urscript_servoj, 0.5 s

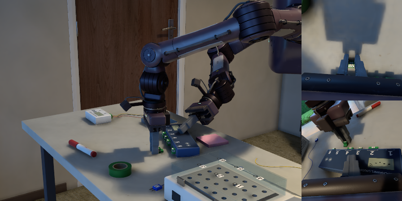R joints 59 -9 -103 81 3 -46 -84, 420 334 45, 57 68 -46, 61 -73 -31, 0. L joints 103 61 -125 81 -68 10 -49, 493 436 14, 0 -1 -100, 37 -93 1, 14. Torso joints 672. Camera 288 1534 474, 19 -95 -27, -98 -19 0
servoj([1.0234, -0.1554, -1.7895, 1.4093, 0.0444, -0.8076, -1.4735]) # right
rq_move(255) # right
servoj([1.8034, 1.0722, -2.1760, 1.4192, -1.1877, 0.1749, -0.8473]) # left
rq_move(222) # left
set_torso([0.672])

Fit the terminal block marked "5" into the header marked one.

servoj([1.0008, -0.1630, -1.7789, 1.3665, -0.0106, -0.7869, -1.4650]) # right
servoj([1.8415, 1.0764, -2.1611, 1.4324, -1.2392, 0.1816, -0.8458]) # left
rq_move(255) # left
set_torso([0.670])
